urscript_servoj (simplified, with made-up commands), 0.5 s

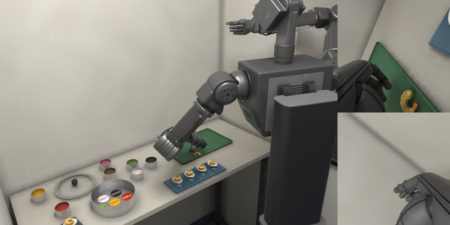R joints 129 37 -98 125 -136 62 10, 503 17 655, 51 86 -2, 83 -50 -25, 81, tips 13 -10 103, 18 89 104, 3 90 105, -11 90 102, -24 88 86. L joints 9 42 -36 95 57 -40 -58, 462 198 30, 33 10 -94, -30 95 0, 25, tips 13 -13 91, 13 -65 91, 5 -36 62, -8 -34 56, -18 -33 50. Torso joints 901. Base. Camera -883 573 871, 90 -16 -40, -20 -98 -6
right: servoj([2.2572, 0.6493, -1.7017, 2.1821, -2.3735, 1.0741, 0.1738])
right: rq_move(0)
right: set_thumb([0.013, -0.010, 0.103])
right: set_index([0.018, 0.089, 0.104])
right: set_middle([0.003, 0.090, 0.105])
right: set_ring([-0.011, 0.090, 0.102])
right: set_little([-0.024, 0.088, 0.086])
left: servoj([0.1577, 0.7306, -0.6274, 1.6643, 0.9992, -0.6977, -1.0170])
left: rq_move(175)
left: set_thumb([0.013, -0.013, 0.091])
left: set_index([0.013, -0.065, 0.091])
left: set_middle([0.005, -0.036, 0.062])
left: set_ring([-0.008, -0.034, 0.056])
left: set_little([-0.018, -0.033, 0.050])
set_torso([0.901])
set_base([0.000, 0.000, 0.0000])

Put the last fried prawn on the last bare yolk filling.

left: servoj([0.1633, 0.6960, -0.6539, 1.5753, 1.0281, -0.6453, -1.0873])
left: rq_move(206)
left: set_thumb([0.014, -0.021, 0.091])
left: set_index([0.013, -0.063, 0.091])
left: set_middle([0.005, -0.036, 0.061])
